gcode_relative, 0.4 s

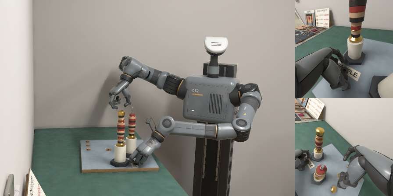R 512 -324 243, -2 18 -98, 81 -57 -12, 23, tips 17 19 107, 26 73 109, 6 44 74, -13 41 65. L 616 -182 30, -10 -46 -88, -100 6 8, 22, tips 17 -20 108, 26 -73 109, 6 -44 75, -13 -40 66. Camera 2174 550 648, -90 -40 -18, -41 91 4

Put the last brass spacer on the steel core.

T1 G91 G1 X9.7 Y-27.0 Z-20.7 A4.6 B0.3 C15.9 S22.2
T2 G91 G1 X0.1 Y0.2 Z0.0 A0.0 B0.0 C0.0 S22.3
